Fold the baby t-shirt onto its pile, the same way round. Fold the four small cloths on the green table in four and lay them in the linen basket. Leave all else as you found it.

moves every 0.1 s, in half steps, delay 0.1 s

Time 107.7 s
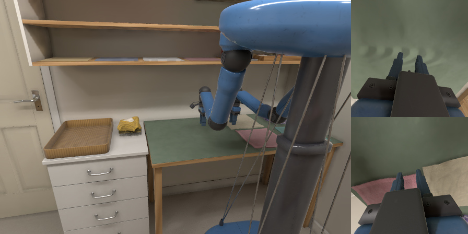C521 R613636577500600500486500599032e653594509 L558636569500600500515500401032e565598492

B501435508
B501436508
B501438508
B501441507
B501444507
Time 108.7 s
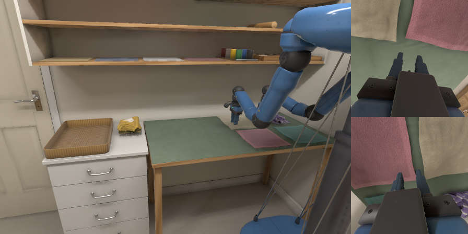C521 R667636586500600500481500598032e710594521 L613635575500600500520500402032e624598499

B500473503
B500480502
B500486502
B500493501
hold
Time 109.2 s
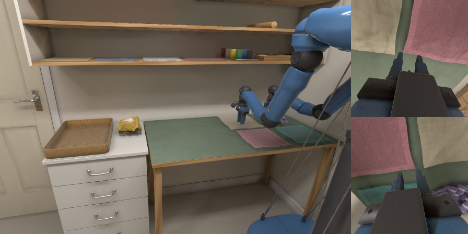C521 R676636588500600500480500598032e719594523 L622635577500600500521500402032e633598501

hold
R496516501 L496516501
R496530503498500498500 L498532502498500500500
R498536502496500499500 L501536504496502499500
R496536503496500501500 L499534506496502499500
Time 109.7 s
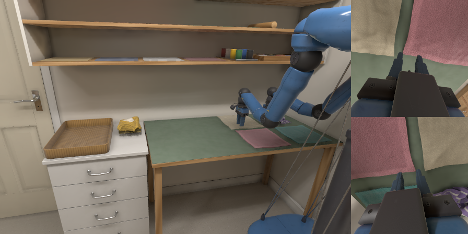C521 R675640588501600499480501598032e719594524 L621640577501600499520499402032e633598501

R496536503496502501500 L497536505
R496534503 L496536503498500500500
R498530502 L498532500
R500526500 L500526498
R500520500 L502520498
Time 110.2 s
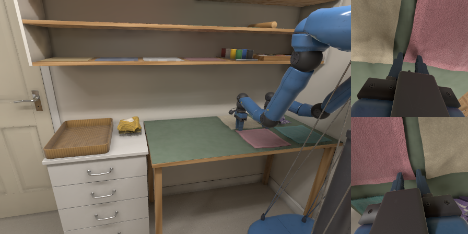C521 R674650589501600497481503598032e719593525 L621650578501600497520497402032e633598502

R500516500 L500516500
R500510500 L500512500
R500506500 L500508500
R500506500 L500506500500500500497
R500506500 L500506500500500500509
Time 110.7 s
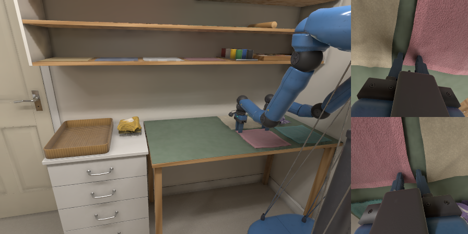C521 R674653589501600497481503598032e719593525 L621653578501600497520497402032e633597502

R500506500
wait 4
R500506500500500500496 L500506500500500500496
hold
hold
hold
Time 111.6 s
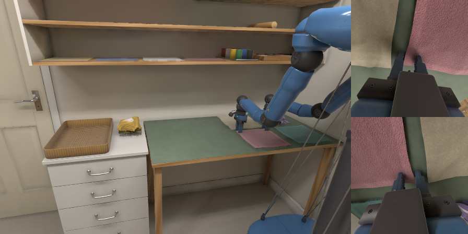C521 R674653589501600496481504598028e719593525 L621653578501600496520496402028e633597502

R500506502500500500495 L498506502500500500495
R500506498 L500506500
R500506498500500500494 L500506500502500500494
R500506498 L500506498
R501508496500500500494 L500506498502500500495
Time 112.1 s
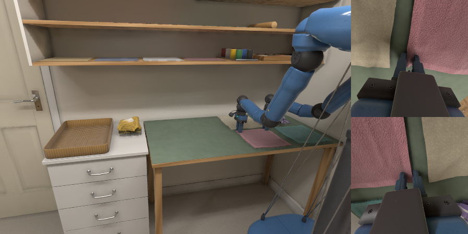C521 R674653588501600496480504598019e719593525 L621653577501600496520496402018e633598501

R501506494 L499506496
R503508492500500498495 L500506498500500500495
R503508492 L501506496
R503508490498500500496 L500506498502500502497
R505508489 L499506496
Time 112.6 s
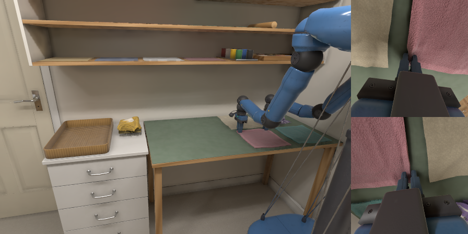C521 R674653588501600498480502598007e719594524 L621653576501600496520496402006e633598500

R506510487498500498500 L499506496
L501506494
R505508489
hold
R505510489 L501506494
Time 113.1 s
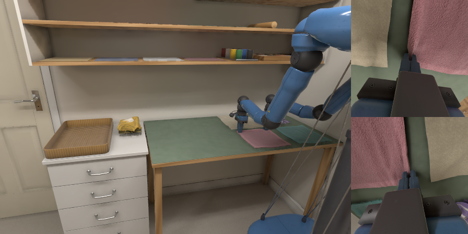C521 R674653587500600498481502598007e720595522 L621653576501600497520497402006e634599499

hold
hold
hold
R505498489 L501496492
R506488485 L502486488
R504482485498500498495 L502478488
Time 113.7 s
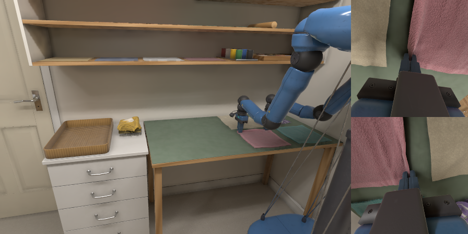C521 R675652586501600497481503598005e720595522 L622652575501600497520497402006e634599498

R502476488 L503474490
R503472490500500500500 L503474490
R504472487 L502472488
R504474485 L502472486
R502476486 L502474486
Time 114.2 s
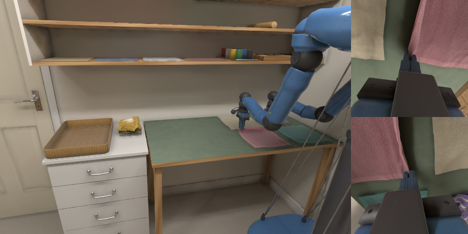C521 R676644582501600497481503598002e721596519 L622644571501600497520497402006e634600495

R503484490 L503484490
hold
hold
hold
hold
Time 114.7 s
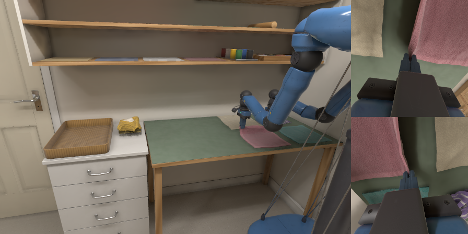C521 R676642580501600497481504598002e722597518 L623642570501600497520497402006e634600494

R503488490 L501488490
R505476479502500500500 L503478479502500500500
R506474473 L505476475
R506476471504500501500 L506476473504500501500
R506478469506500501500 L506478473506500501500
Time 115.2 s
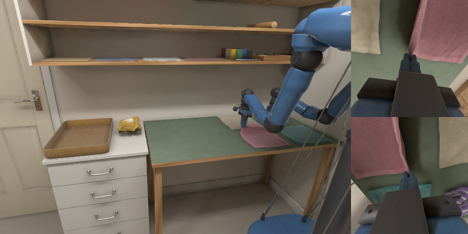C521 R677637575500600499481501598002e724599514 L623637565500600499520499402006e635602490

R506480469506500501500 L506480471506500501500
R507482467508500501500 L506482469508500503500
R507484467508500501500 L506484469508500503500
R507486465508500503500 L507486467508500501500
R507488463508500503500 L507488465508500501500
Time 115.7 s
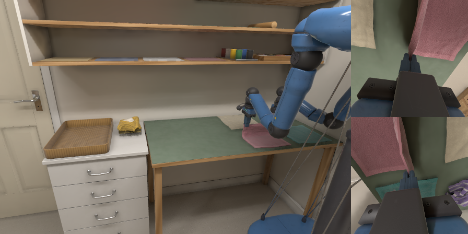C521 R679632566499600507481493598002e728602506 L625632556499600507520507402005e637604479

R509492462508500501500 L507492465508500503500
R509494462508500501500 L507496465508500503500
R509498462508500503500 L507498463508500501500
R507500461510500503500 L507500463508500501500
R507502463510500501500 L507504465508500503500
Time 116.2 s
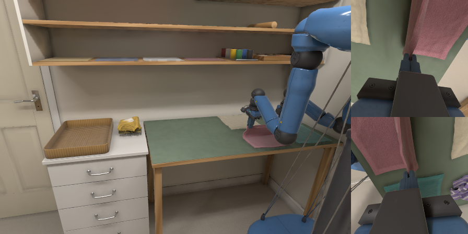C521 R680631556497599514481485597002e734604498 L627631547498599515519515403005e638605468

R509506462508498501500 L507506465508500503500
R507510465508500503500 L507510467508500503500
R507512465508500503500 L507512467508500503500
R507514467508500501500 L506514469508500501500
R508516469508500501500 L506516471508500501500
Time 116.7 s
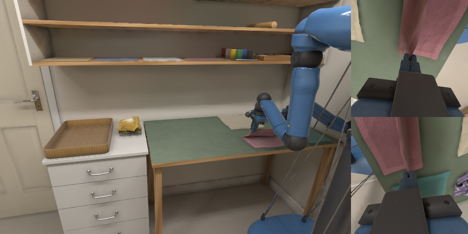C521 R682633546496597523481477595002e743605488 L629633537495597523519523405005e641604451

R506520471508500503500 L506520471508500503500
R506520473508500503500 L504520473508500503500
R507520475508500503500 L505520477508500501500
R505522477508500503500 L505522479508500501500
R505524479508500501500 L505524479508500503500
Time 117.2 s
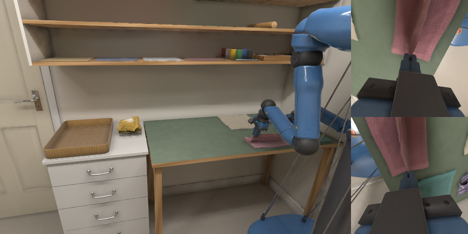C521 R684639538494595531482468593002e755604481 L630640530494595531519532407005e642599434

R505524479508500501500 L503524481508500503500
R503524481506500501500 L502524486508500501500
R502524486506500501500 L502524488508500501500
R504524487506500501500 L502524488506500501500
R502522488506498503500 L501522490506500501500
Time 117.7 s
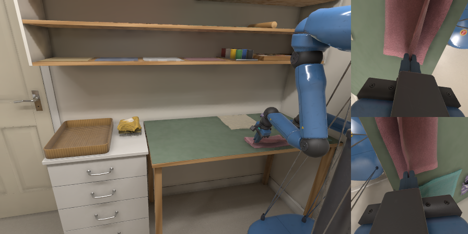C521 R685646533493592537482462591002e762603480 L631646525493592538518539410005e643595424

R503520490506500503500 L501520492506500501500
R503520492506500501500 L501518492506500501500
R501512496 L501510496
hold
hold
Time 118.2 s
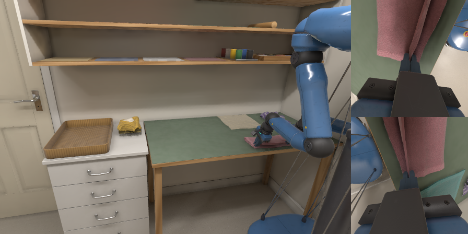C521 R685650531492591541482458589002e765603479 L631650524492591542518542411005e643593420

R500498500500500500510 L500500500500500500507
R500498500500500500517 L500498500500500500515
R500496500 L500496500
hold
R500498500
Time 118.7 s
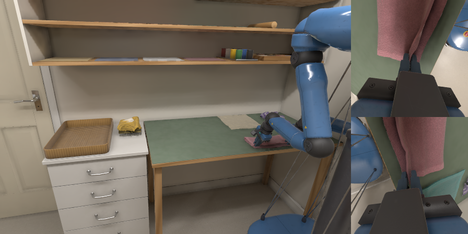C521 R685649531492591541482458589018e765603479 L631650524492591542518542411013e643593420

L500498500
R502498498496500499500 L501498496494500501500
R501498494492500497500 L503498490490500499500
R501498492490500497500 L502498488490500497500
R501498492488500498500 L502498486489500495500
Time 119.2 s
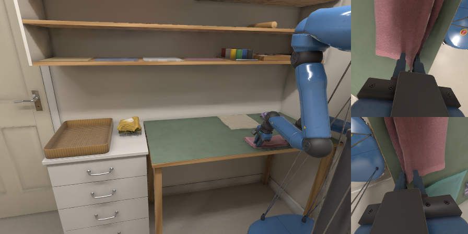C521 R686649530493593536481463591019e764603479 L632649522493593536518537409020e643594421

R501494490488500498500 L504494485488500498500
R502490488490500497500 L504488483488500498500
R506482483490500497500 L505482479488500498500
R505476477488500498500 L505476475490500497500
R505474477488500498500 L505474477490500497500
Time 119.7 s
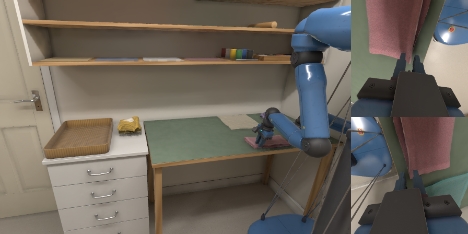C521 R686645526495597525481474595019e762603480 L633645517495597526519526405020e643594422

R503474481490500497500 L503476481490500497500
R503484492 L503484490492500499500
hold
R500500500
hold
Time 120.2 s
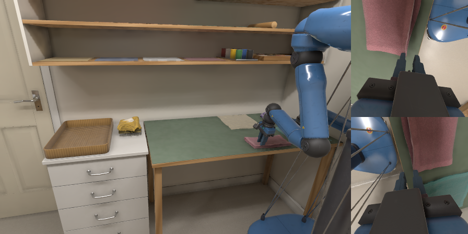C521 R687642523496598521480479596019e761604480 L633642514496598520519520404020e642595424

R500500502498502500500
R507498509498508502500 L499498504500492498500
R515494518501516504503 L497498506499484496500
R524492527501524506500 L497498510499478496500
R531490536499532508500 L496496513499472496503
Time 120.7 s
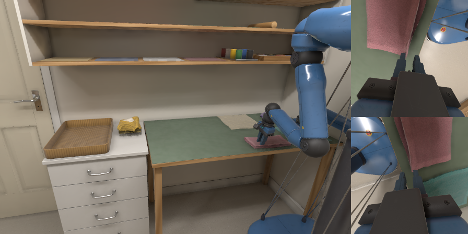C521 R689641526495598521489479597019e761603479 L633642515496598519527520406020e643596425

R534490540499534508500 L496496513499468496500
R534490540499534508500 L496496513499468494500
R534490540499534508500 L496496513499468494500
R532490540499536508500 L496496513499468496500
R532488540501536508500 L496496513499468496500
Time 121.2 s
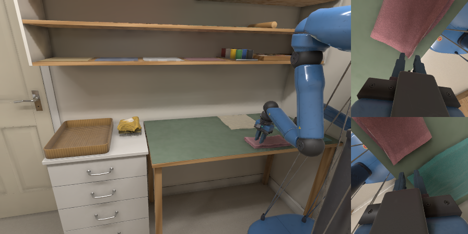C521 R699638537494598521523481595022e760603474 L632641519495598517555517418023e642598430

R534488542501534506503 L494496513499468494503
R534490540499534506500 L494496513501468494500
R532490540499534508500 L496496513499470496500
R534490540501534508500 L496494513499470496500
R534488540501534508500 L496496513499468494500
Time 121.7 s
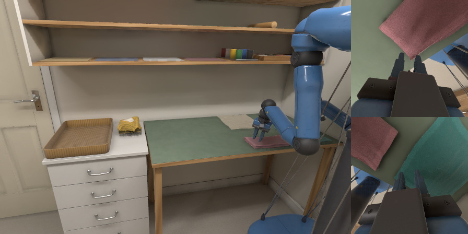C521 R708635548494597522555485582025e755603472 L630640523495599515578514439026e642600436

R532488540499534508500 L496496513499468494500
R532490540499534508500 L496496513499470496503
R534490540499536508503 L496496513499470496500
R534488540499536508500 L496496513499468494504
R534490540501534508500 L496496513499468494500
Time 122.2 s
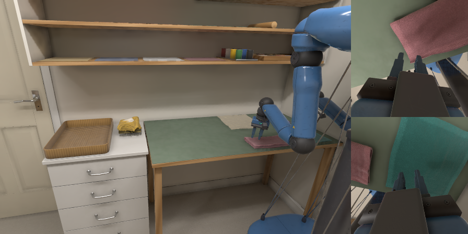C521 R718632559493597524580491559025e749604475 L629639526495599513593509465030e642602442

R534490540501534508504 L496496515499468494500
R534490540499534506500 L496496513499468496500
R532488540499534506505 L496494513499470496500
R532488540499534508500 L496496513499470494500
R532490540499534508500 L496496513499468494503
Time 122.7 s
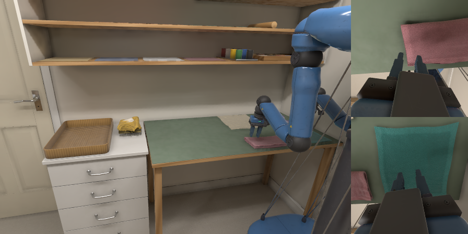C521 R728629571494596526596499526030e745605484 L628637530497599511600503498030e641604449

R529492536501530508500 L495496511499472496500
R526492529501526506500 L495496509499476496500
R519492522499520504500 L497498506500482498500
R512494516500514502500 L499498506500488498500
R507498507500508502500
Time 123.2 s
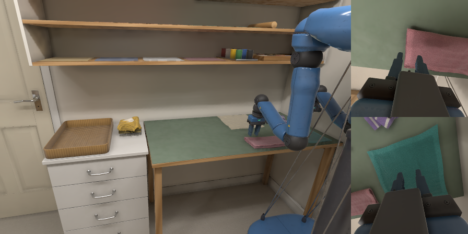C521 R735627579495596527600504504030e744605491 L627637533498599510598500519033e641604453

R502500502 L500500500502498500500
hold
L500498498500500500500
L500498500
hold
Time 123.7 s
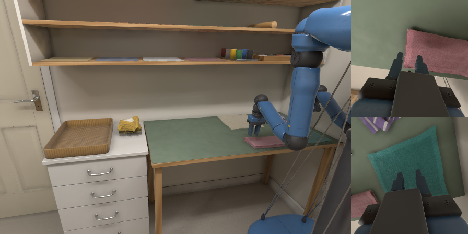C521 R735627579494596527600505503030e744605491 L627637533498599510598500520033e641604452

hold
hold
L498514498497500496500
L496528499493500493503
L496532501493500491500
L496530501493502491500
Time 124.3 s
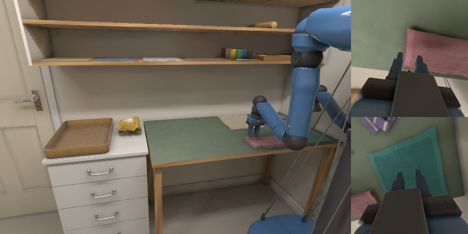C521 R735627579494596527600505503030e744605491 L626641533502600507598497520033e641604454

L496530501493502491500
L496530499493500491500
L498530498
L500526500
L502520500
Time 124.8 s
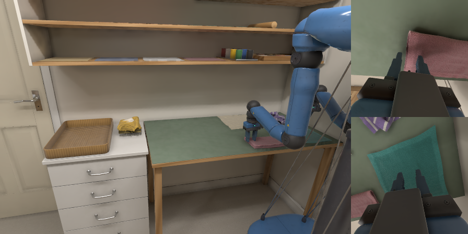C521 R735627579494596527600505503030e744605491 L625649533509600502598491520036e641605456

L500516500
L500512500
L500508500
L500506500
L500506500
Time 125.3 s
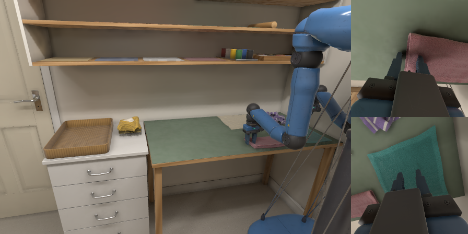C521 R735627579494596527600505503030e744605491 L626652533509600502598491520036e642605456

hold
L500506500
hold
hold
L500506500500500500495
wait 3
L500506500498500502495
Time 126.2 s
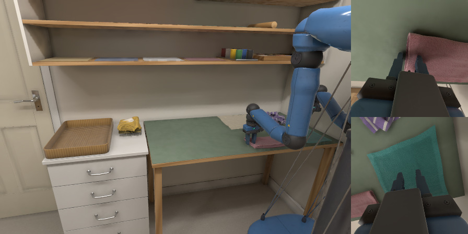C521 R735627579494596527600505503030e744605491 L626653533509600502598490519032e642605456

hold
L502506500500500502495
hold
L502508500500500500495
L504508499
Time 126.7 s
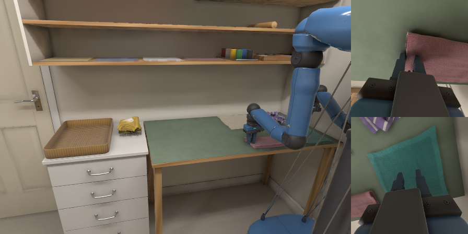C521 R735627579494596527600505503030e744605491 L626652533509600502598491519023e641605455

L506508499498500500494
L506508501
L508508501498500500493
hold
L510510501500500500496
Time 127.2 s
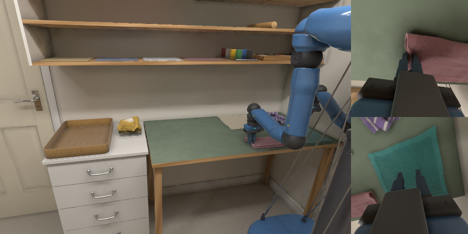C521 R735627579494596527600505503030e744605491 L627652533509600502598491520011e641605456

L510510501
hold
L506512499
hold
hold
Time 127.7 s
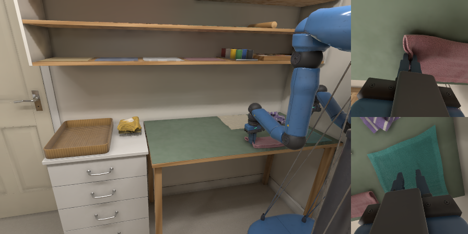C521 R735627579494596527600505503030e744605491 L628652533508600502598492519008e641605455

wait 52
R500498502
R500492502e500492500 Le501492496
R500484502e500482498 L506514499e501480496
R500476500e500474498 Le501472494
R500470500e500468498 Le501468494
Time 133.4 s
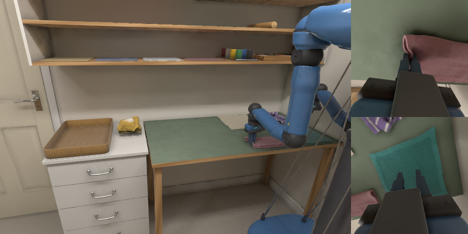C521 R735623579494596527600505503030e744602491 L628652534508600502598492519008e641601455

R500466502e500466500 Le501464496
R500466502e500464500 Le501464496
R500468502e500466498 L506512499e501464496
R500470502e500468498 Le500468498
R500476502e500474500 Le500474498
